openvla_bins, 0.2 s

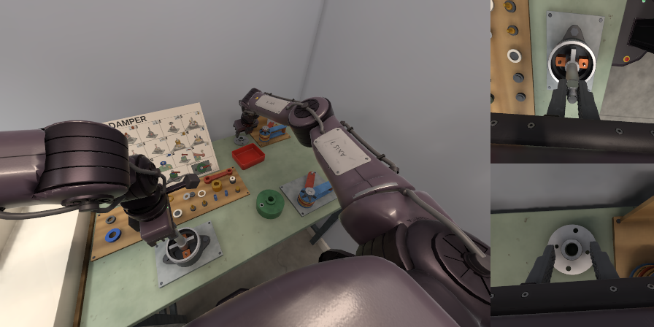R -18 -158 870, -22 31 92, 88 -35 33, 46. L -181 166 404, 0 69 73, 44 65 -62, 14. Base. Camera 568, 0 -69 -73

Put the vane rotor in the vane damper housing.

128 128 128 128 128 128 108 128 131 130 128 128 128 1 128 128 128
